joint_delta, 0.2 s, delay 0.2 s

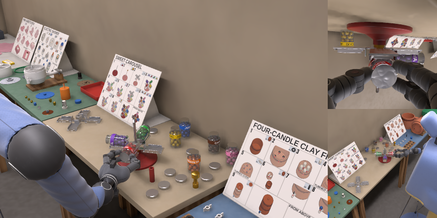R joints 62 78 -124 114 44 17 -29, 616 -351 87, 72 69 -7, -69 72 1, 29, tips 0 -26 176, 15 25 178, -15 26 178. Torso joints 750. Base. Camera -6 -1582 899, 50 76 -41, 82 -57 -5

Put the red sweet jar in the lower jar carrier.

R490500512499496499499505t500497500i500503500m500503500 B500500500
